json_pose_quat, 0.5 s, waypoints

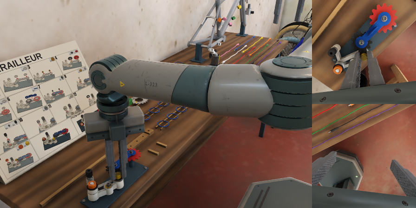R 326 -500 1009, 0 0 -100, -56 -83 0, 128. L 429 715 838, 0 1 -100, -62 -78 -1, 15. Base. Camera 36 1135 1323, 49 -74 -46, -83 -55 0
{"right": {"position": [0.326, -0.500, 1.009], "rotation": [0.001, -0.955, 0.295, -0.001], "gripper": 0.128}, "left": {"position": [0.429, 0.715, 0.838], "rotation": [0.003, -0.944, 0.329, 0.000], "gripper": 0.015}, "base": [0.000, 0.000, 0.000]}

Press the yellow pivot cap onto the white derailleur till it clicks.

{"left": {"position": [0.429, 0.715, 0.833], "gripper": 0.000}}
